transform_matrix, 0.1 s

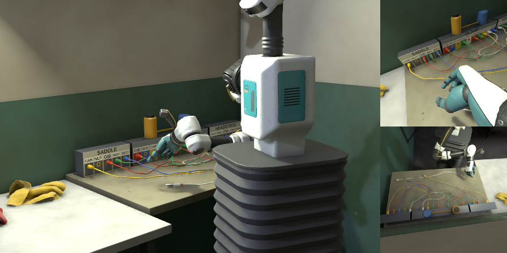R 274 -423 931, 67 -20 -71, -35 -93 -7, 12, tips 15 27 125, 15 66 125, 6 43 74, -10 40 66, -21 39 60. Base. Camera 815 1431 1442, -35 -92 -20, -93 36 -1
matrix: 0.653 -0.352 0.671 0.274 -0.301 -0.933 -0.196 -0.423 0.695 -0.075 -0.715 0.931; gripper: 0.012; thumb: 0.015 0.027 0.125; index: 0.015 0.066 0.125; middle: 0.006 0.043 0.074; ring: -0.010 0.040 0.066; little: -0.021 0.039 0.060
base: 0.000 0.000 0.000

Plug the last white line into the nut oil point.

matrix: 0.674 -0.283 0.682 0.257 -0.249 -0.957 -0.151 -0.405 0.695 -0.068 -0.715 0.921; index: 0.015 0.065 0.125
